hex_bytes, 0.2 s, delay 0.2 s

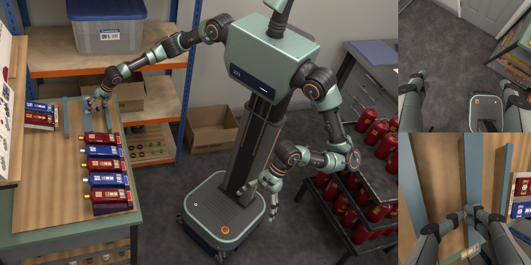R -375 1270 1351, -45 88 -13, -85 -47 -26, 0, tips 0 -9 146, 12 7 148, -12 7 147. L 349 1079 726, -29 90 -32, -73 0 68, 126, tips 0 75 145, 12 -74 147, -12 -74 147. Base. Camera 1331, 9 71 70, 99 -13 0

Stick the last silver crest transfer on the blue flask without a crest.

8018307BE800800800FFF8008167F18007EA7F78007E47F5800800800800800800000800800800800800800800800800800800800
